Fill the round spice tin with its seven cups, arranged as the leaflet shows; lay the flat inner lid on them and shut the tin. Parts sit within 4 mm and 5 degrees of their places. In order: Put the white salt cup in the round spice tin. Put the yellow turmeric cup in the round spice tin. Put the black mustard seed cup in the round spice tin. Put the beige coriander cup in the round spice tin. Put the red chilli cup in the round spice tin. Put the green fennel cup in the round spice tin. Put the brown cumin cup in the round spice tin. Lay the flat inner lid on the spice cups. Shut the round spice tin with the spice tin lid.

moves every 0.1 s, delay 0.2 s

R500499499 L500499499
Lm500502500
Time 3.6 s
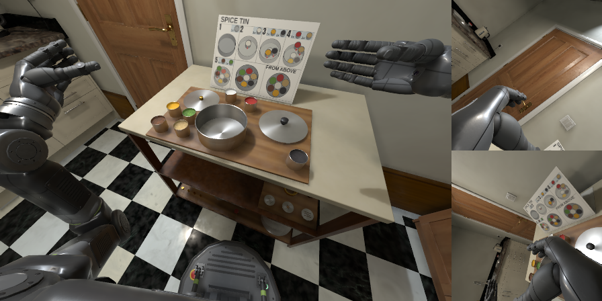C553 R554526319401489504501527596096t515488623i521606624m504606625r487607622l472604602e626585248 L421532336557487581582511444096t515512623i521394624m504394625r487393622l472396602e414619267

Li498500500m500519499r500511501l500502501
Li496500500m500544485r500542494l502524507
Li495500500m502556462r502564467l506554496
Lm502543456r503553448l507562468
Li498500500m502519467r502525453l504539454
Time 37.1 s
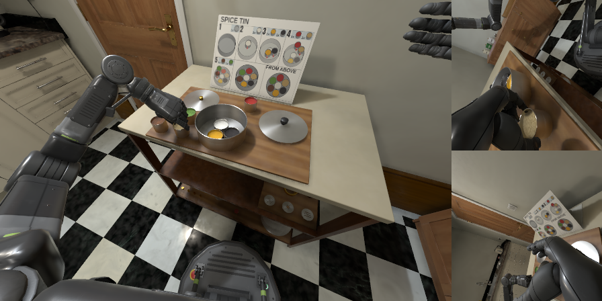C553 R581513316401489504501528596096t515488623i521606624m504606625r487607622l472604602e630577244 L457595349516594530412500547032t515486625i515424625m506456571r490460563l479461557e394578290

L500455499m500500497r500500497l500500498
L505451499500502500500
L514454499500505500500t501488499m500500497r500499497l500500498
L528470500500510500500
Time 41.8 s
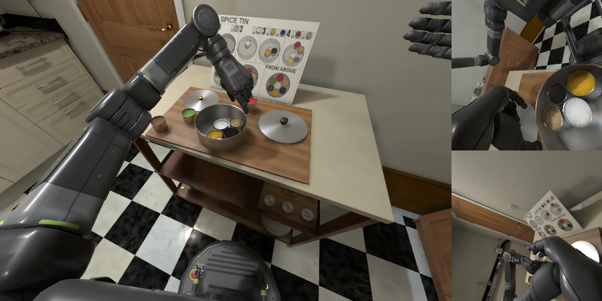C553 R581513316401489504501527596096t515488623i521606624m504606625r487607622l472604602e630577244 L510576356528594519445500583042t515492624i515414625m506457574r490460565l478460557e440555314

L511503520501480499500
L510505520502480499500l501500501
L510505521502480499500
L509507520502480499500l501501501
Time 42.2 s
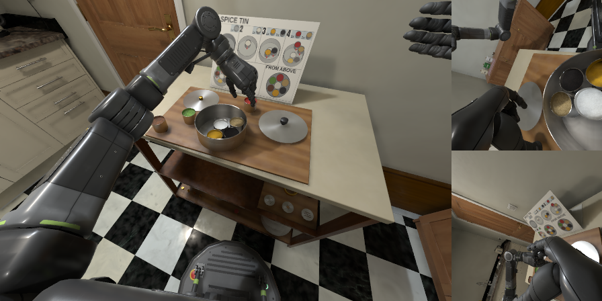C553 R581513316401489504501527596096t515488623i521606624m504606625r487607622l472604602e630577244 L515578364523594527424500565043t515493624i515414625m506457574r490460566l478460559e442555314

L510507520502480499500
L510509519501480499500
L510510519501480499500e505500500
L509512518501480499500
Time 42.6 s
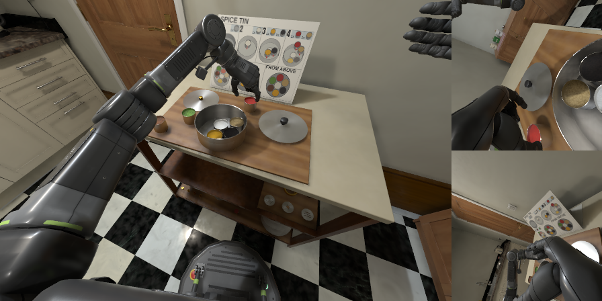C553 R581513316401489504501528596096t515488623i521606624m504606625r487607622l472604602e630577244 L519581374514593534408500539043t515493624i515414625m506457574r490460566l479461560e444557314

L508511518502481499500
L508511517502481499500
L507510514501484500500
L505507509501488500500
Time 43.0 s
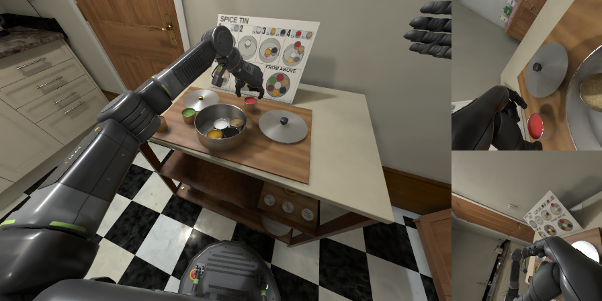C553 R581513316401489504501528596096t515488623i521606624m504606625r487607622l472604602e630577244 L522586382505592538401500513043t515493624i515414625m506457574r490460566l479461560e446557314

L503503505501493500500
hold
L499499500
hold
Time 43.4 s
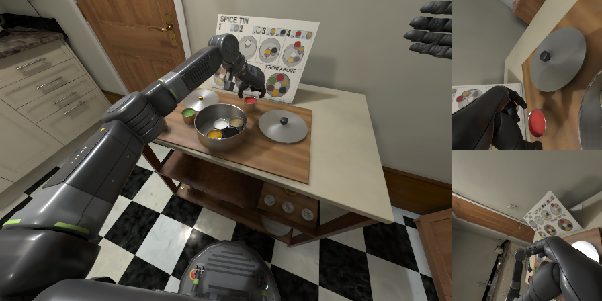C553 R581513316401489504501527596096t515488623i521606624m504606625r487607622l472604602e630577244 L524589385500592539400500502043t515493624i515414625m506457574r490460566l479461560e448557314

hold
L499505499
L500512499t500498500i500502500
L499515499t500496500i500505500r500500499l500500499
L499512499t500498500i500502500r500499500
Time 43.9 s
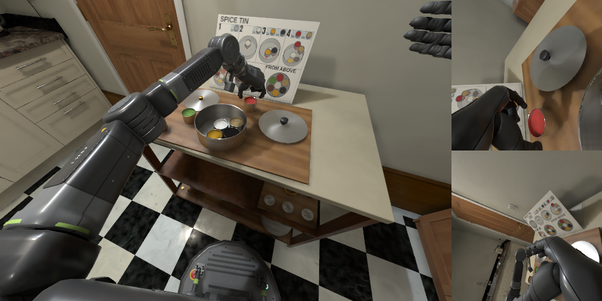C553 R581513316401489504501527596096t515488623i521606624m504606625r487607622l472604602e630577244 L524590385501592539400500502043t515493624i515414625m506457574r490460566l479461560e448558314

L499507499t500496500i500505500
Lt500496500i500505500
Lt500496500
L499499499t500496500i500505500l500500501
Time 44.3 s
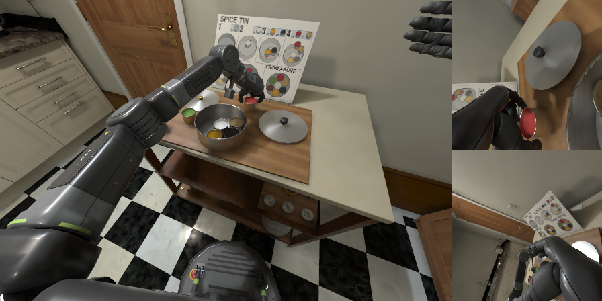C553 R581513316401489504501528596096t515488623i521606624m504606625r487607622l472604602e630577244 L524595385501592539400500502035t515488624i515419625m506457574r490459566l479461559e448561313

Lt500496500i500501500r500501500
Lt500498500i500503500
Lt501494499i501507499m500500498r500500498l500499498
Lt501489499i501512499m500500497r500500497l501500497
Lm500500497r500500497l501499497
L499493498t501488499i501513499m500500497r500500497l501499497
L498482498i501512498m500500497r500500497
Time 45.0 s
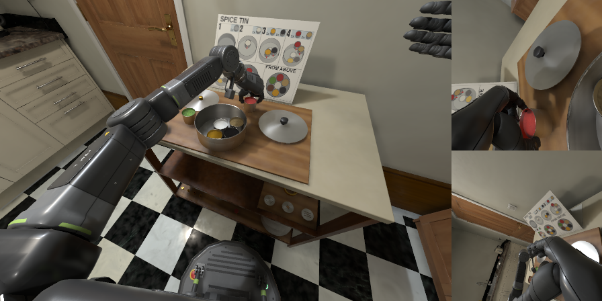C553 R581513316401489504501528596096t515488623i521606624m504606625r487607622l472604602e630577244 L524595385501592539400500502031t515486624i515423625m506457572r490460564l479461558e448561313

L498466499m500500497r500500497l500500498
L499452499m500500497r500500497l500500498
L494449494e498472501
L484457484m500500497r500499497l500499498
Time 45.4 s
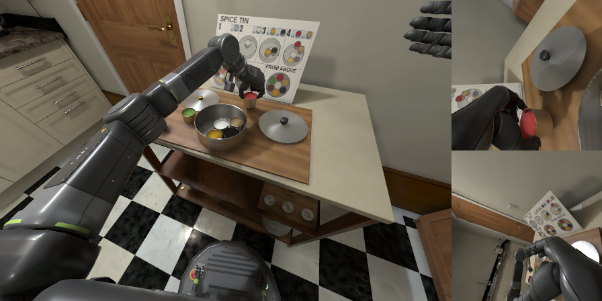C553 R581513315401489504501527596096t515488623i521606624m504606625r487607622l472604602e630577244 L524584385501592539400500502031t515486624i515423625m506457568r490460560l479460555e449555314

L470473475
L462489466m500500497r500499498l500499498
L458501462
L458505461m500499498r499499499l500499498
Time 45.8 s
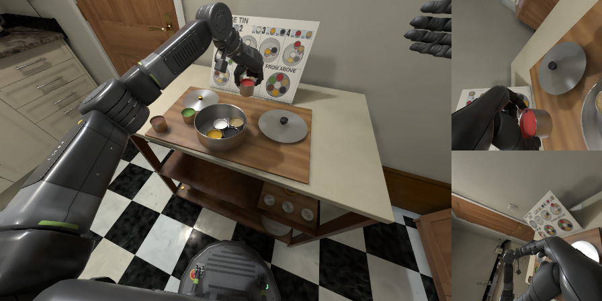C553 R581513315401489504501527596096t515488623i521606624m504606625r487607622l472604602e630577244 L515572376501592539400500502031t515486624i515423625m506457565r490459558l478459552e435552313

L463504466
L472503474e466505489
L483502484t500487498m500499500r500499499
L492501492499501500500
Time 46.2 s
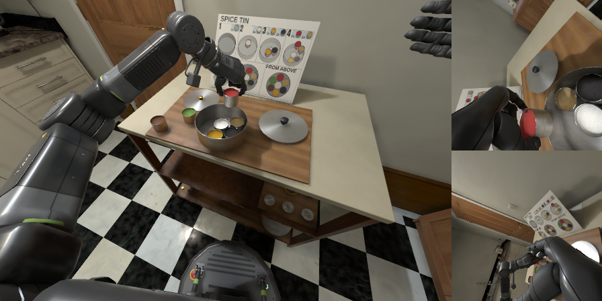C553 R581513315401489504501527596096t515488623i521606624m504606625r487607622l472604602e630577244 L502574364501592539400500502032t515486624i515423625m506456563r490458557l478458551e417556309

hold
hold
hold
L499508500
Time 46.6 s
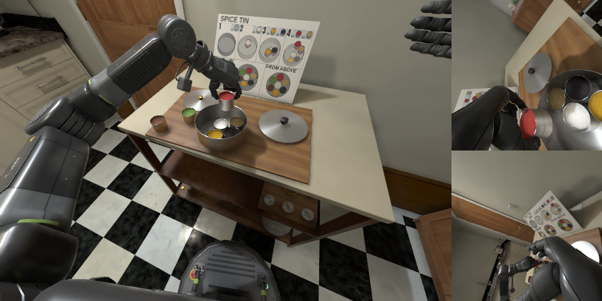C553 R581513316401489504501528596096t515488623i521606624m504606625r487607622l472604602e630577244 L500574362501592539400500503032t515485624i515423625m506455563r490458556l478458550e414556308

L499517501
L499526501
L499527500
L499529499
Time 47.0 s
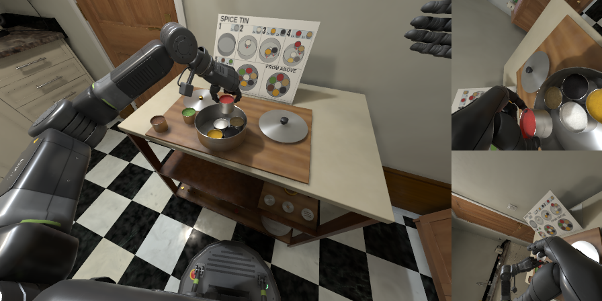C553 R581513316401489504501527596096t515488623i521606624m504606625r487607622l472604602e630577244 L500579362501592538400500503032t515485624i515423625m506455563r490458556l478458550e414558308

L499527499
L499522499
L499516499
L499508499
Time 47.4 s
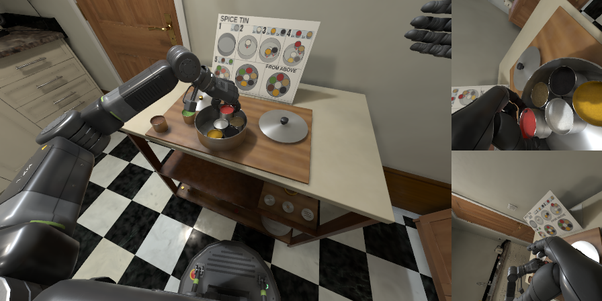C553 R581513315401489504501527596096t515488623i521606624m504606625r487607622l472604602e630577244 L500590362501592539400500503032t515485624i515423625m506455563r490458556l478458550e413564306

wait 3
L499499499t500494500i501506500
Lt501500500i500501500
Lt500501500i500499500
Lt500501500i500498500
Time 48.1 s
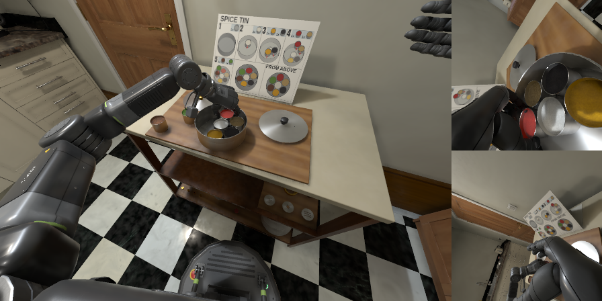C553 R581513315401489504501527596096t515488623i521606624m504606625r487607622l472604602e630577244 L500593362501592539400500503032t515486624i515423625m506455563r490458556l478458550e413566306

Lt500502500i500498500
Lt500503500i500497500
hold
L499494499t500501500i500498500m500501504r500502502l500501501
L499484499m500501507r500502506l501502505
L499471500t500499500m500502508r500500505l500502504e502484503
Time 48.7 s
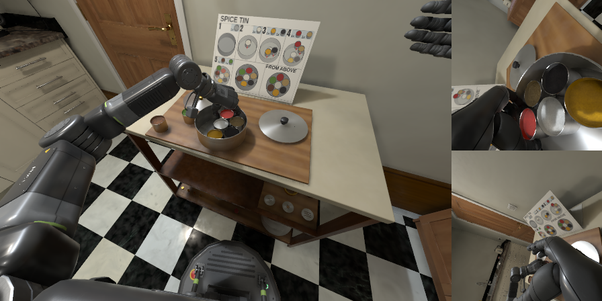C553 R581513316401489504501528596096t515488623i521606624m504606625r487607622l472604602e630577244 L500593362501592539400500503038t515490624i515419625m506455563r490458556l478458550e413566306

L499461500m500500506r500500504l501502506e503478504
L493461500500497500500t500503500i500496500m500500504r500500502
L484470500500493500500m500500503r500500502l501501504
L473484502499488499500m500500502r500500502
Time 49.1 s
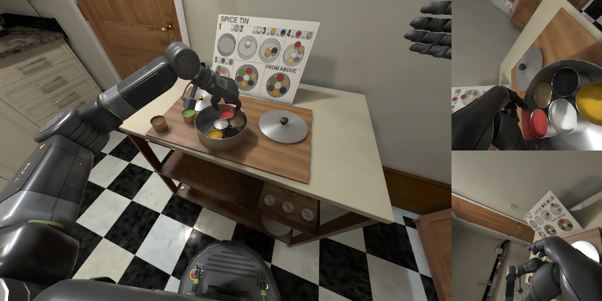C553 R581513316401489504501527596096t515488623i521606624m504606625r487607622l472604602e630577244 L500584363501592539400500503037t515489624i515418625m506457571r490459561l478460555e413561307

L465496504499484499500r500500502
L460504505499482499500r500500502
L460509505499481500500
L461512505499481500500r500501501
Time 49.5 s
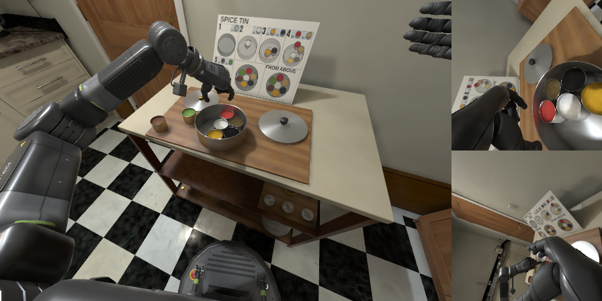C553 R581513316401489504501527596096t515488623i521606624m504606625r487607622l472604602e630577244 L491577363496593538401501488042t515492624i515414625m506457574r490459564l479461559e408558305

L463514504499481500500r500501501
L464516504499482500500
L465518504499482500500
L471516504499485500500e486502489
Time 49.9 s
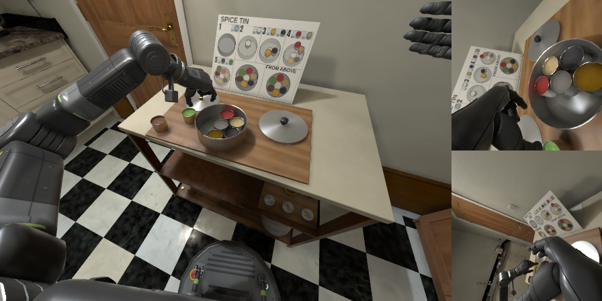C553 R581513316401489504501527596096t515488623i521606624m504606625r487607622l472604602e630577244 L476581365487593534407501463043t515493624i515414625m506456574r490460565l479461559e399560299

L479513502499489500500
L488506501500493500500
L494503500
hold
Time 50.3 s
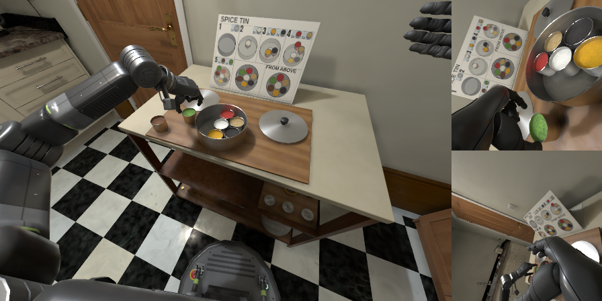C553 R581513316401489504501528596096t515488623i521606624m504606625r487607622l472604602e630577244 L463588367480594529417500444043t515493624i515414625m506456574r490460566l479461559e392561294

hold
hold
L500504499
L501510498t500498500i500501500
L501513498t500496500i500504500
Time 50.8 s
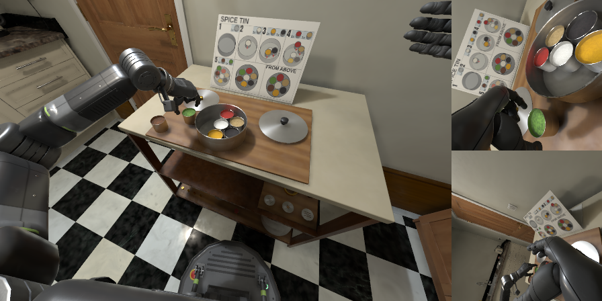C553 R581513316401489504501527596096t515488623i521606624m504606625r487607622l472604602e630577244 L462589367480594529418500442043t515493624i515414625m506456574r490460566l479461559e392561294

L500511499t500498500i500502500
L499506499t500496500i500505500
L499503499t500496500i500505500
Lt500496500
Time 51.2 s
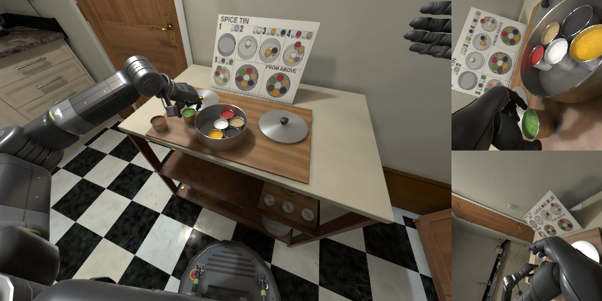C553 R581513316401489504501528596096t515488623i521606624m504606625r487607622l472604602e630577244 L463593367480594529418500443039t515490624i515417625m506456574r490460566l479461559e392563293

Lt500496500i500505500
Lt500496500i500502500
Lt500499500
Lt501495499i501506499m500500499r500500499
Lt501491499i501511499m500500497r500500497l500500498
Lt501489499i502512498l501500497
L499493499t500488499i501512498m500500497r500500497
L499484499t500487499m500500497r500500497l501499497
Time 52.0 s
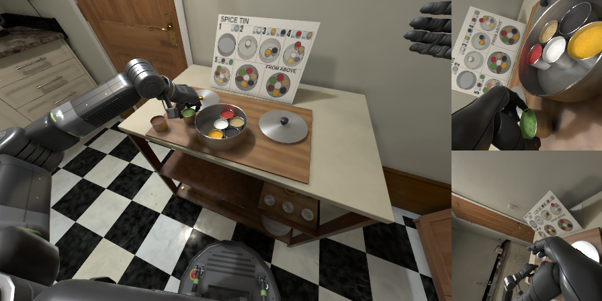C553 R581513316401489504501528596096t515488623i521606624m504606625r487607622l472604602e630577244 L463594367480594529418500442031t515486624i515423625m506456572r490460564l479461558e392564293

L499469499m500500497r500500497
L500456499t501487499m500500497r500500497l500500498
L504451498500499500500m500500497r500500497l500500498
L510455496500496500500
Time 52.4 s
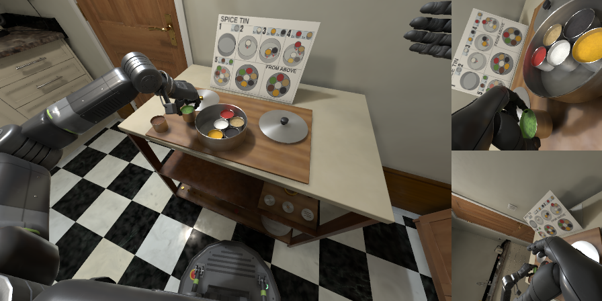C553 R581513316401489504501528596096t515488623i521606624m504606625r487607622l472604602e630577244 L463589367480594529418500443031t515486624i515423625m506456569r490460561l479461555e392562294

L521470493499491500500m500500497r500499498l500499498e519482515
L533486490500486500500e525486518
L541499488500483500500
L542504487500482500500m500499498r499499499l500499499
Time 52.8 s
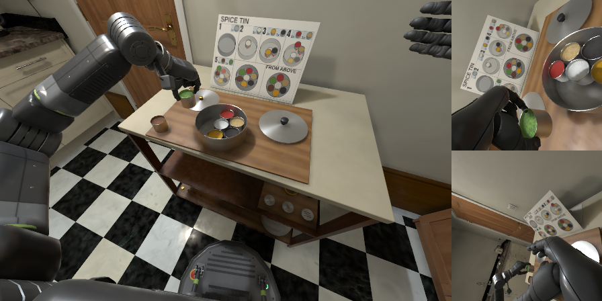C553 R581513316401489504501528596096t515488623i521606624m504606625r487607622l472604602e630577244 L467573366479594528421500438031t515486625i515423625m506456566r490460558l479460553e397554298

L536503489500484500500
L526502492500489500500
L515501495501493500500r500499499l500499499
hold
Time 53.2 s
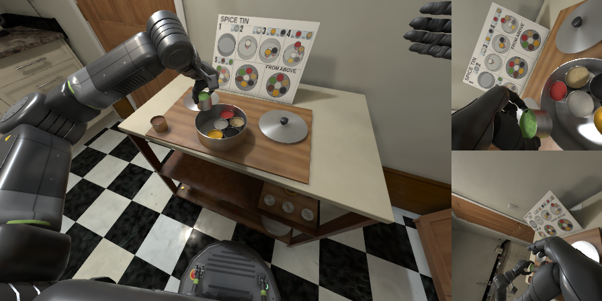C553 R581513316401489504501528596096t515488623i521606624m504606625r487607622l472604602e630577244 L483574361472594521439500421031t515485625i515423625m506455563r490459557l478459551e412552307

hold
hold
L499499499
L499501499
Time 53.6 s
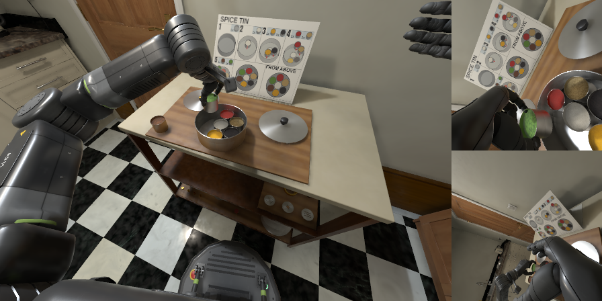C553 R581513316401489504501527596096t515488623i521606624m504606625r487607622l472604602e630577244 L486574360471594521443500418031t515485625i515423625m506455563r490458556l478458551e414552308

L499508499
L499517499
L499525499
L499528499
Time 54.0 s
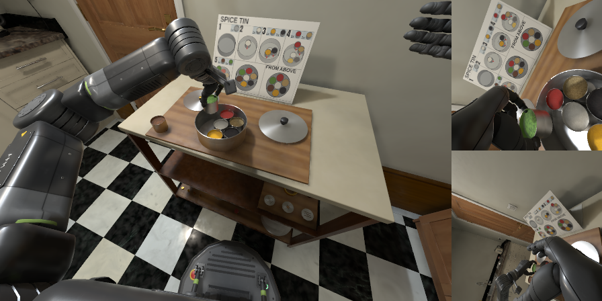C553 R581513316401489504501527596096t515488623i521606624m504606625r487607622l472604602e630577244 L486576360471594521442500418031t515485625i515423625m506455563r490458556l478458551e414552308

L499529499
L499527499e497511498
L499522499
L499515499
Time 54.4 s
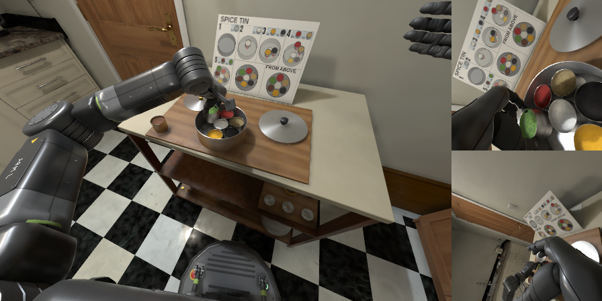C553 R581513316401489504501528596096t515488623i521606624m504606625r487607622l472604602e630577244 L486587360471594521442500418031t515485625i515423625m506455563r490458556l478458551e412558307

L499509499
hold
hold
hold
